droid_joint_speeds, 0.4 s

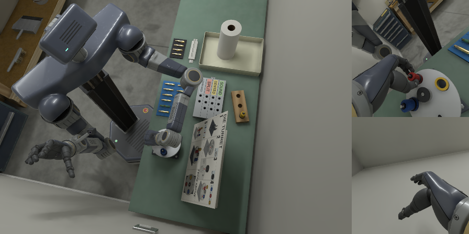R joints 8 29 12 141 1 -12 6, 350 -305 616, 82 -26 50, -52 -1 85, 96, tips 15 -12 123, 21 106 124, 4 106 125, -13 107 122, -28 104 102. L joints 12 74 -84 76 110 -94 -93, 372 -16 111, 0 0 -100, 93 38 0, 24, tips 23 -27 124, 24 -66 125, 5 -66 125, -10 -43 56, -22 -42 50. Torso joints 634. Base. Camera 700 -117 1271, -27 21 -94, 75 66 -6

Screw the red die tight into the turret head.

[0.01, -0.01, 0.00, 0.00, 0.01, 0.01, 0.00, 0.00, 0.000, 0.000, 0.000, 0.000, 0.000, 0.000, 0.000, 0.000, 0.000, 0.000, 0.000, 0.000, 0.000, 0.000, 0.000, 0.31, -0.10, 0.00, 0.34, -0.15, 0.42, 0.75, 0.80, -0.015, -0.011, 0.000, 0.000, 0.014, 0.001, 0.003, 0.007, 0.000, 0.000, 0.006, 0.022, 0.000, 0.005, 0.022, 0.001, 0.000, 0.000, 0.000]
